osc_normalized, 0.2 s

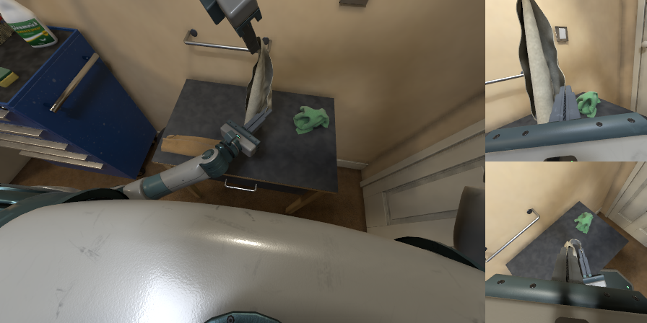R 542 53 1197, 42 -28 -86, -77 -62 -17, 2. L 534 -11 976, 84 -54 -1, -54 -84 0, 2. Base. Camera 114 11 1470, 41 6 -91, 15 -99 0

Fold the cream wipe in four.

[-0.011, -0.044, 0.009, -0.014, -0.002, 0.099, 0.93, -0.006, 0.000, -0.008, 0.012, 0.004, -0.061, 1.00, 0.000, 0.000, 0.000]
